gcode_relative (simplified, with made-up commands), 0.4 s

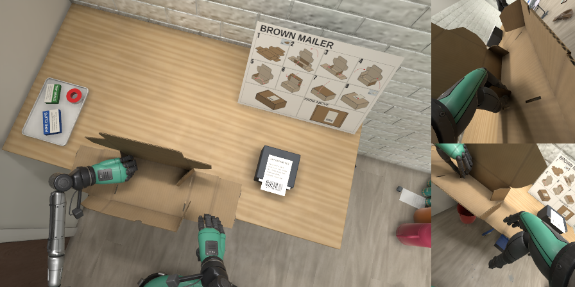R 458 -27 905, 3 18 -98, 99 10 5, 96, tips 15 -11 123, 21 105 124, 4 106 126, -12 106 122, -28 104 103. L 633 244 868, 40 -16 -90, -14 96 -24, 0, tips 13 -38 122, 21 -53 126, 4 -50 123, -12 -57 121, -27 -63 109. Base. Camera 504 -63 1874, 25 4 -97, 15 -99 0

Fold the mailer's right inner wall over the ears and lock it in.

T1 G91 G1 X-26.3 Y2.1 Z-23.9 A15.9 B-12.1 C-7.7 S96.0
T1 M100 (little) 0.0 0.7 -0.9
